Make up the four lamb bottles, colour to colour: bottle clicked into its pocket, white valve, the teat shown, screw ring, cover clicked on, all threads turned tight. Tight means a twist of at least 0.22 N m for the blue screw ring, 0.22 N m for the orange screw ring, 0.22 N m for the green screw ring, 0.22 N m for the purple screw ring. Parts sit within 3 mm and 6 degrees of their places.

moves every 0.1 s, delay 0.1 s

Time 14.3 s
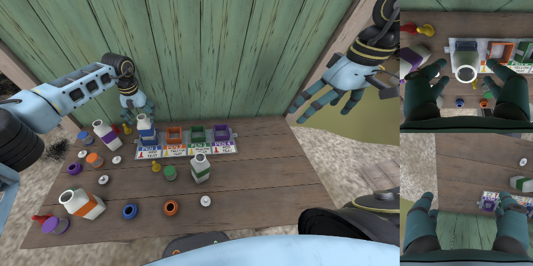C552 R577568325500600499403500475111t519434631i519566631m481566631r481434631e615515258 L439610358500600501600500509068t519542630i519458631m481458631r481542631e414551285

L491473481500498500500t500500501e479483489
L485482469499494500500
L478489454499489500500
L473494443499484500500
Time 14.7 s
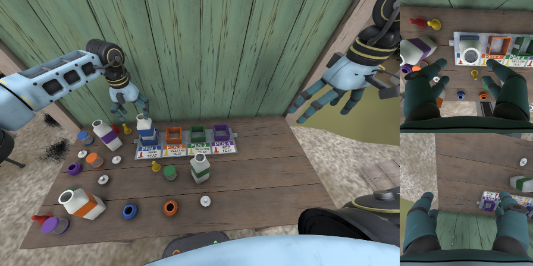C552 R577568325500600499403500475111t519434631i519566631m481566631r481434631e614515258 L436601351500600501599500513068t519542631i519458631m481458631r481542631e407545281

L469498435499481500500
L468499432499479499500
L468499431499478499500
L468499431499478499500
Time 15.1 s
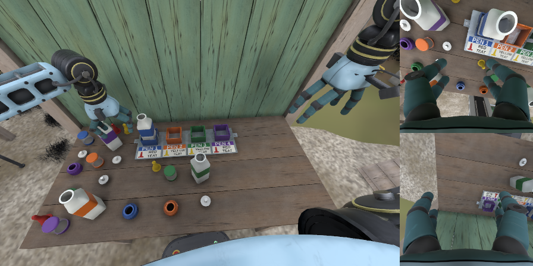C552 R577568325500600499403500475111t519434631i519566631m481566631r481434631e615515258 L427600331500600501594499534068t519542631i519458631m481458631r481542631e390544266

L468499430499478500500
L468499430498478500500
L469499431498477500500
L470500433498478500500
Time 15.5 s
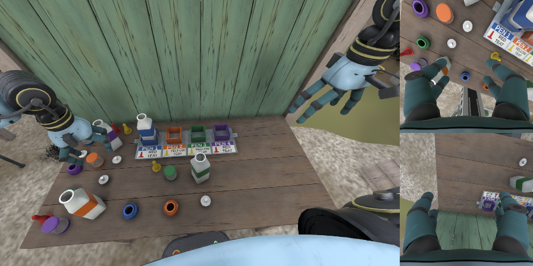C552 R577568325500600499403500475111t519434631i519566631m481566631r481434631e615515258 L416599308500600502582499557068t519542631i519458631m481458631r481542631e377545244

L472500438498481500500
L475502444499484500500
L480505454499489500500
L485510465499493500500
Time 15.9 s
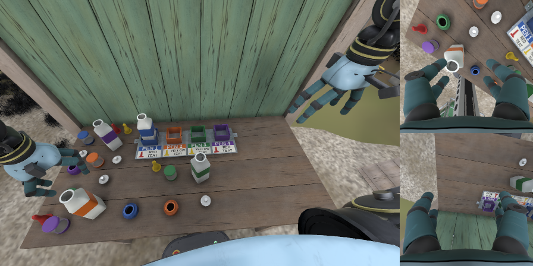C552 R577568325500600499403500475111t519434631i519566631m481566631r481434631e615515259 L407599288500600502568499573068t519542631i519458631m481458631r481542631e374548221

L490514478
L495516489
L498512495
L500507498
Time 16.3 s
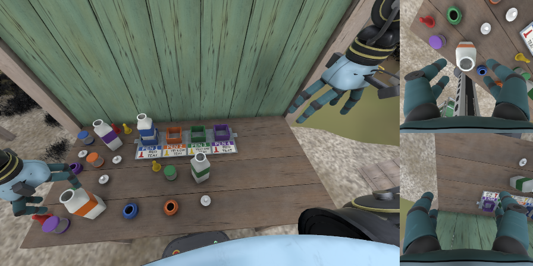C552 R577568326500600499403500475111t519434631i519566631m481566631r481434631e615515259 L404604281500600501565499576068t519542631i519458631m481458631r481542631e375550210

hold
hold
hold
hold
L500511499
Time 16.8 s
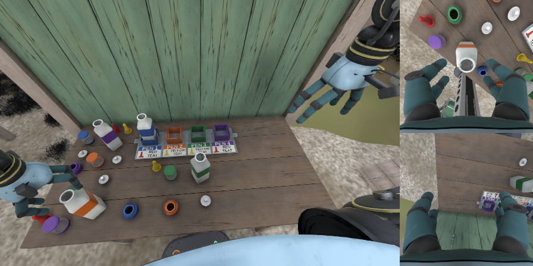C552 R577568325500600500403500475111t519434631i519566631m481566631r481434631e615515259 L404605281500600500565500576068t519542631i519458631m481458631r481542631e375551210

L500524500499500500500
L500538499
L500544499
L500541499
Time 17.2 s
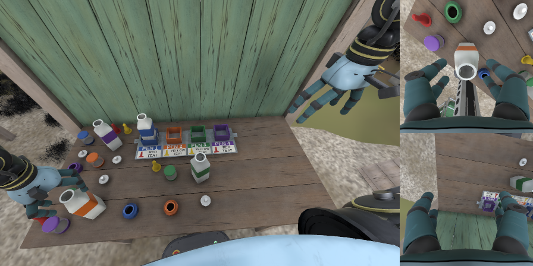C552 R577568325500600500403500475111t519434631i519566631m481566631r481434631e615515259 L404614281500600499565501576068t519542631i519458631m481458631r481542631e374551211

L501532498
L501519498
L501509498
L500503499
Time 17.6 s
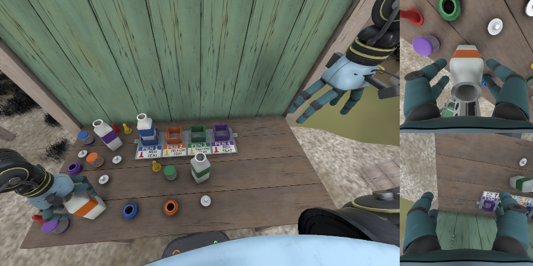C552 R577568325500600500403500475111t519434631i519566631m481566631r481434631e615515259 L404624281500600499565501576068t519542631i519458631m481458631r481542631e374552213

hold
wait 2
Lt500489500i500512500m500513501r500488500
Lt500488500
Lt500489500i500512500m500512500r500488500
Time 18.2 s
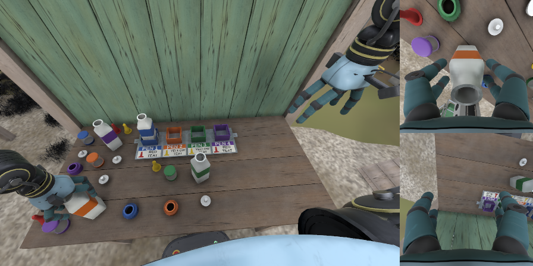C552 R577568325500600499403500475111t519434631i519566631m481566631r481434631e615515259 L404624281500600499565500576063t519540631i519460631m481461631r481540631e374552213

Lt500497499i500505499m500505499r500495499
Lt500488497i500520496m500520495r500481496
Lt500479494i500533490m500533489r500468490
L501493499t500477494i500536488m500536487r500464488
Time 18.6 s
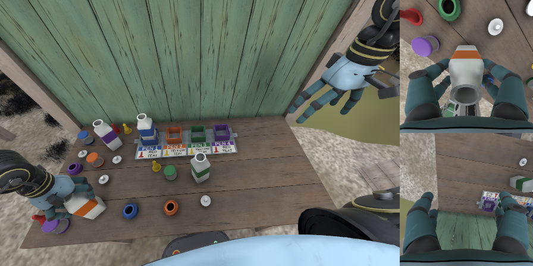C552 R577568325500600499403500475111t519434631i519566631m481566631r481434631e615515259 L404624281500600499565500576051t519534631i519466631m481467631r481534631e374552213

L502483500t500478494
L509474505501502500500
L519470513501504500500
Re500500501 L532471523500507500500e498492539
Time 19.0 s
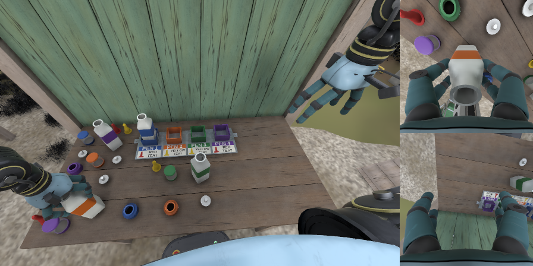C552 R577568325500600500403500475111t519434631i519566631m481566631r481434631e615515259 L406619282500600500566500575049t519532631i519467631m481467631r481533631e374552214

L545476534500511500500
L552481543500515500500
L556484548500517500500
L556486551500518499500
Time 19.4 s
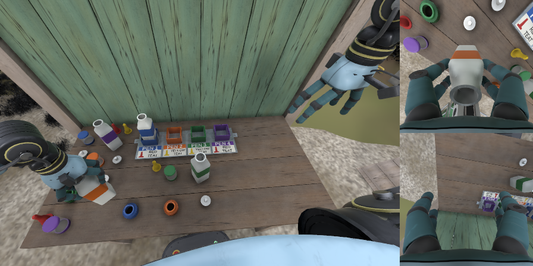C552 R577568325500600499403500475111t519434631i519566631m481566631r481434631e615515259 L420611294500600500575500566049t519532631i519467631m481467631r481533631e375548237

L555487554501518499500e530489575
L553487557501518499500
L550488559501518499500
L548488561501518499500
